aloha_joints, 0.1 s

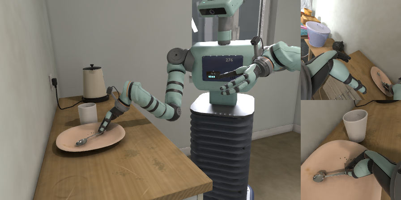R joints 44 -2 28 101 -1 -119 161, 575 -398 875, 77 -16 -62, -53 -70 -47, 0, tips 13 33 105, 17 41 105, 3 45 105. L joints 69 68 -45 125 -138 50 -64, 517 56 1075, 9 -94 -32, -95 -18 25, 81, tips 13 10 103, 18 -89 104, 3 -89 105. Torso joints 199. Camera 1203 135 1204, -87 -42 -26, -43 90 -5
[1.197, 1.185, -0.789, 2.190, -2.408, 0.876, -1.120, 1.00, 0.013, 0.010, 0.103, 0.018, -0.089, 0.104, 0.003, -0.089, 0.105, 0.766, -0.037, 0.485, 1.760, -0.026, -2.069, 2.815, 0.00, 0.013, 0.033, 0.105, 0.017, 0.041, 0.105, 0.003, 0.045, 0.105, 0.199]

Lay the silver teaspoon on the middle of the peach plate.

[1.197, 1.185, -0.789, 2.190, -2.408, 0.876, -1.120, 1.00, 0.013, 0.010, 0.103, 0.018, -0.089, 0.104, 0.003, -0.089, 0.105, 0.768, -0.033, 0.487, 1.754, -0.025, -2.066, 2.814, 0.01, 0.014, 0.037, 0.103, 0.017, 0.036, 0.103, 0.004, 0.043, 0.104, 0.199]
